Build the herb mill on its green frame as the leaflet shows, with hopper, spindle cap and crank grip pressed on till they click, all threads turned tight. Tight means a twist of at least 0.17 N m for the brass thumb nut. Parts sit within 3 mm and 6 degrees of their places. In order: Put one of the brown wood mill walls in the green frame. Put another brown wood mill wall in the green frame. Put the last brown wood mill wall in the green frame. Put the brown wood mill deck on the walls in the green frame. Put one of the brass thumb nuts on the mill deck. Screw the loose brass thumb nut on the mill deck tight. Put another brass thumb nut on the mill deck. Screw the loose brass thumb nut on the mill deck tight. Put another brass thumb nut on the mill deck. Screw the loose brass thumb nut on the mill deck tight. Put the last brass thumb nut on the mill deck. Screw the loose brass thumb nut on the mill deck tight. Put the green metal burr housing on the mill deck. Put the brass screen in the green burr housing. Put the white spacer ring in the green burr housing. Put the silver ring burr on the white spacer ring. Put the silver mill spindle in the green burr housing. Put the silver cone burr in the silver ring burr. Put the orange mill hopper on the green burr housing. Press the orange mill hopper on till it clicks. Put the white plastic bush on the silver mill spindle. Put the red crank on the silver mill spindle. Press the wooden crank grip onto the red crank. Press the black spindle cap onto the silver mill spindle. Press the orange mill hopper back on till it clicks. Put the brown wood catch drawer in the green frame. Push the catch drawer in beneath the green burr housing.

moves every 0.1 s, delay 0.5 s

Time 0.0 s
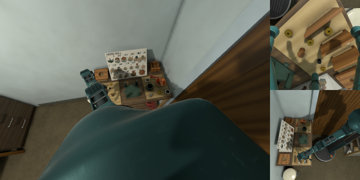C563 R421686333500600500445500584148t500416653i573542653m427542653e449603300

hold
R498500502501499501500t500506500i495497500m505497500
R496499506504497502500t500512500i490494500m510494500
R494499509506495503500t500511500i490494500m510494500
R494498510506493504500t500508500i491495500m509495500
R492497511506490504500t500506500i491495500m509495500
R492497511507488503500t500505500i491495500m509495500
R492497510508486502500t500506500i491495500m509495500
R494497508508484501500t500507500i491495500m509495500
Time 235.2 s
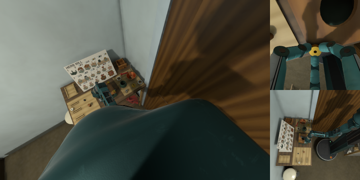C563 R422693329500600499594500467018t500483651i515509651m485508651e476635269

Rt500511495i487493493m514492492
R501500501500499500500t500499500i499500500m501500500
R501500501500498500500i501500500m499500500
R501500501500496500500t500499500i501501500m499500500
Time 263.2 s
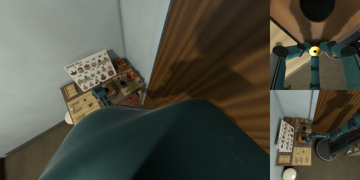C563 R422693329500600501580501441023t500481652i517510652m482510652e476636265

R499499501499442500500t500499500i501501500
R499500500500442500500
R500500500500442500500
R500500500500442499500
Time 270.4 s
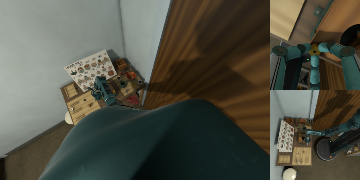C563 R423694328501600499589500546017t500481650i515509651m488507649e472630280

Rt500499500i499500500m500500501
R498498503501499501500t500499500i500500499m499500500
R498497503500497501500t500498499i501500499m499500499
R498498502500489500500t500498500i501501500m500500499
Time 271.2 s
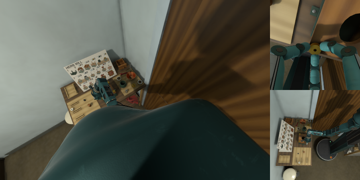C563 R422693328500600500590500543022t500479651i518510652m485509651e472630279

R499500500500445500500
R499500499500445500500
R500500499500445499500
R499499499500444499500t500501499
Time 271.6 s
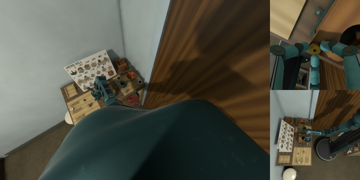C563 R422693329500600500575500566025t500478651i519511651m484509650e469627284

R499499499500444499500
R500500499500445499500t500501500m502499500
R500500499500445499500
R500500499501445499500
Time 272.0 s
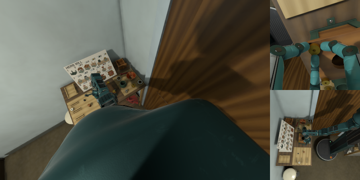C563 R422693329499600501510499600024t500478651i519511651m485509649e460617293

R500500499501444499500
R500501499501445499500
R500501499501445499500
R500501499501445499500
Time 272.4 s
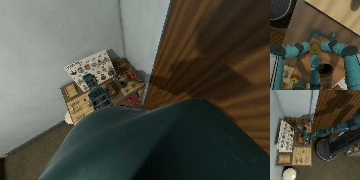C563 R422693329499600500430499571023t500479650i519511651m485508649e449609294

R501501499501444500500
R501501499501444500500m500500499
R501501499501444500500
R501501499501445500500
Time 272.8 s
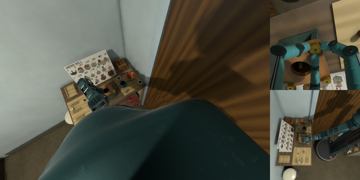C563 R422692329499600500400499503022t500480651i519511651m486508649e451618284

R501501499501445500500
R501501499501445500500m500500501
R501501500501446500500
R501501500501452501500
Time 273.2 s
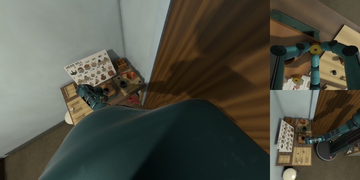C563 R422692329499600500427499432023t500480651i519511651m486508649e460629273

R501501500501461501500
R501500500501473501500
R501500501501483501500
R501501500500491501500
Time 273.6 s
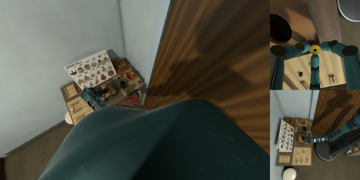C563 R422692329500600499495499400023t500480651i519511651m485509649e470635266

R501501500
Rm502499499
hold
Rt500499502i500500501m496502502
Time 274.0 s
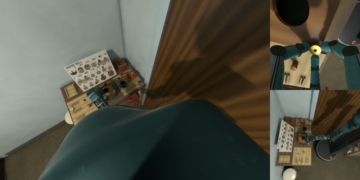C563 R422692329500600500540500408024t500480651i519511651m484509650e474636264

R501502500500501500500t500501502i498499501m495503503
R501502500500502500500t500502501
R500501500500503500500t500504500i496498500m498501501
R499500500500506500500t500504500i496498500
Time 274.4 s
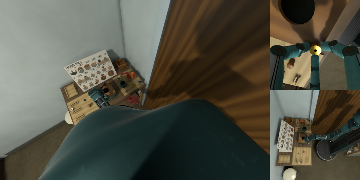C563 R422692329499600500547500412024t500480651i519511651m484509650e475636264

R499500499500513500500t500507497i491495496m510494496
R499500499500520500500t500516491i480488487m522487488
R500501499500526500500t500517490i478487485m522487487
R500500499500530500500t500518490i477487484m522487486
R499499500500531500500t500521488i474485481m525486483
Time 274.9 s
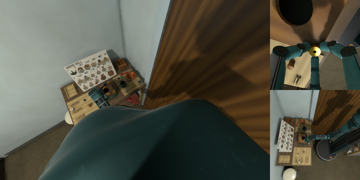C563 R422693329500600500544500410024t500481653i517510652m480512653e474636264

R499499500500531500500t500525485i470482477m529483479
R499499500500531500500t500528482i467481473m533481474
R498499499500529500500i467480472m535480472
R498499499500519500500t500525484
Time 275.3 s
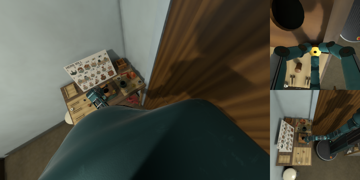C563 R422693329499600500516500401018t500484651i515508651m484509651e471635264

R498499499
hold
hold
Rt500514493i481489489m519489489
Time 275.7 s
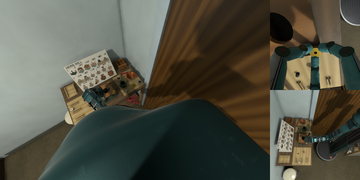C563 R422693329499600500479500402017t500486650i514508651m482510651e467634266

Rt500501500i499500500m501500500
Rt500499500i501500500m499500500
Rt500499499i501500499m499501500
Rt500499499i500500499m498501500
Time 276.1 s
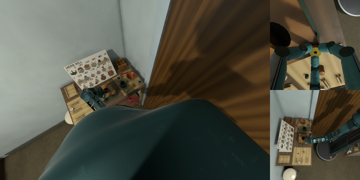C563 R422693329500600501464501407017t500485651i514508651m483510651e465632268

Rt500499499i501501499m498501500
Rt500494500i505503500m496503500
Rt500492501i506504501m497502501
hold
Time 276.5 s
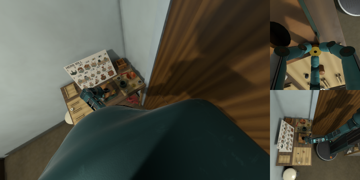C563 R422693329500600501463500407022t500482652i517510652m482510651e465632268

Ri502501501m498501501
hold
hold
R500499500
R500498500
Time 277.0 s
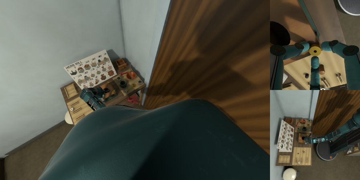C563 R422693329500600501463500407034t500475652i522513652m478513652e465632268

R500498500
hold
hold
hold
R500492500
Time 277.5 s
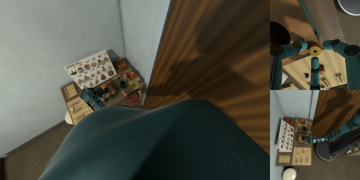C563 R422693329500600501463500407037t500473652i523513652m477513652e465632268

R500483500
R500480500
R500484500
R500491500
hold
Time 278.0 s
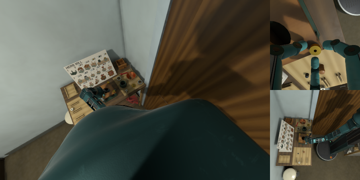C563 R422692329500600500463500407037t500473652i523513652m477513652e465632268

hold
R500500500
B501500500
B509500500
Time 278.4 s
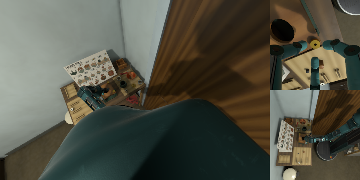C563 R422685329499600501463500407037t500473652i523513652m477513652e465632268

B524500500
B540500501
B551500502
B554500502
B549500501
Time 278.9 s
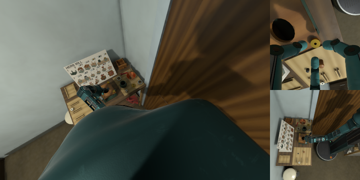C563 R422685329500600501463500407037t500473652i523513652m477513652e465632268

B538500501
B521500501
hold
hold
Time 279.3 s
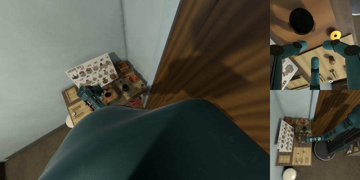C563 R422685328500600500463500407037t500473652i523513652m477513652e465632268

hold
hold
hold
hold
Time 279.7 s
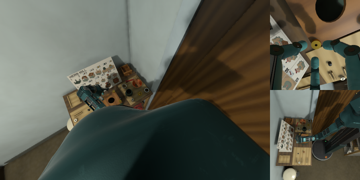C563 R422685328500600500463500407037t500473652i523513652m477513652e466632267

hold
hold
hold
hold
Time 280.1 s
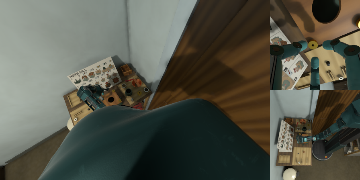C563 R422685329499600501463500407037t500473652i523513652m477513652e465632269

R509501505t500496500i504502500m496502500
R521501509t500491500i508505500m492505500
R535500513500501500500t500486500i513507500m488507500
R544499516500502500500t500484500i514508500m486508500
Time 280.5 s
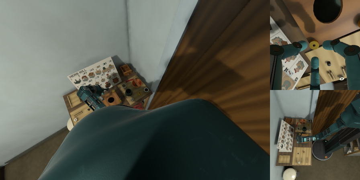C563 R422685329500600501463500407037t500473652i523513652m477513652e465632269

R550499518
R551500519500501500500
R551500520500501499500
R550501520500502499500
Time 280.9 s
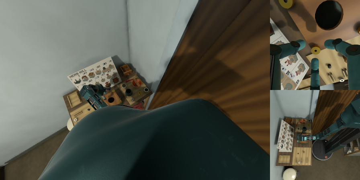C563 R430685332500600500463500407054t500464652i530518653m470518653e470634268

R551500520
R551500519
R551502518500501499500
R547505518500502499500
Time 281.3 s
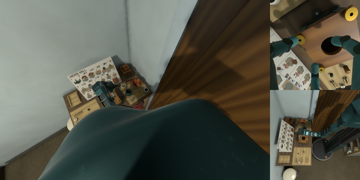C563 R450685339500600500461500408076t500453652i540523652m460523652e478636268

R536514514
R523522509
R511523504
R504517502
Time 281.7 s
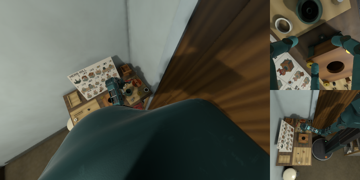C563 R468685346500600500459500409077t500453652i540523652m460523652e483636269

R500509500
hold
hold
R500500500
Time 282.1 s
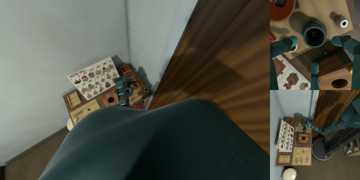C563 R482693351500600499458499409077t500453652i540523652m460523652e487636271

R500501500
R501508500
R502516500
R502521500
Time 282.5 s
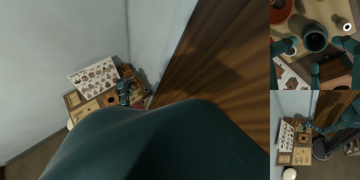C563 R482695352500600500458500409077t500453652i540523652m460523652e487636271

R501520500501501501500
R501517500
R500514499
R500508500
hold
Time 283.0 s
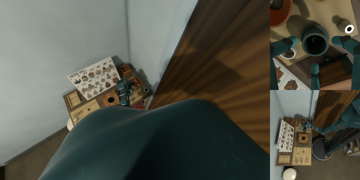C563 R483699352500600500458500409077t500453652i540523652m460523652e487636271

hold
hold
Rt500505500i495497500m505497500
Rt500511500i490494500m510494500
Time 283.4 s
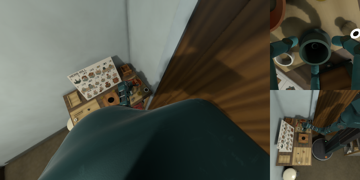C563 R483706351500600500457500410077t500453652i540523652m460523652e487636272

Rt500503500i496498499m504498499
Rt500510498i487492496m513492496
Rt500516495i479488492m522487492
Rt500521493i474485489m527484489
Rt500519494
hold
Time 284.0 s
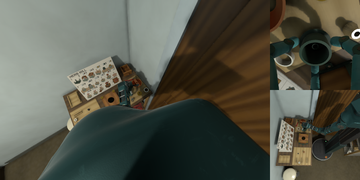C563 R483706352500600501457500410067t500458652i536521653m464521653e487636272

hold
hold
hold
hold
R500498501
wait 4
R500487500
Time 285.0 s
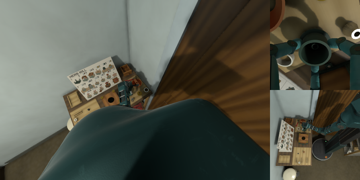C563 R483706352500600500457500410057t500463651i532518651m468519651e487636272

R499475499
R493461496
R487454490
R475454483
R466463477
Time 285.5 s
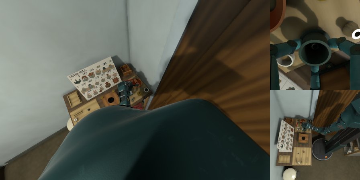C563 R483706352500600500457500410057t500463651i532518651m468519651e487636272

R458475472
R455484470
R453489469
R454491470499500500500
